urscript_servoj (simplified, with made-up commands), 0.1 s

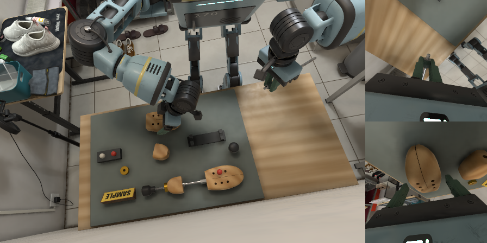R joints 138 29 -117 103 -90 99 162, 500 -247 53, -2 -54 -84, 100 -3 0, 94. L joints 146 33 -97 111 -75 90 -165, 465 122 182, 9 4 -99, -88 -47 -10, 15. Torso joints 333. Base. Camera 793 -101 787, -35 -8 -93, 4 99 -10
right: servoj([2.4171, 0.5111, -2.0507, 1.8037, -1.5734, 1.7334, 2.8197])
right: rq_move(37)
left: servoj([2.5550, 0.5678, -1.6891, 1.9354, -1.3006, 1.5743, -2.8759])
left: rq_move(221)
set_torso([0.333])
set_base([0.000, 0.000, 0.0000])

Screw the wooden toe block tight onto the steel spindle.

right: servoj([2.3806, 0.5097, -2.0646, 1.7999, -1.6054, 1.7060, 2.8356])
left: servoj([2.5558, 0.5668, -1.6890, 1.9345, -1.2994, 1.5762, -2.8758])
left: rq_move(255)
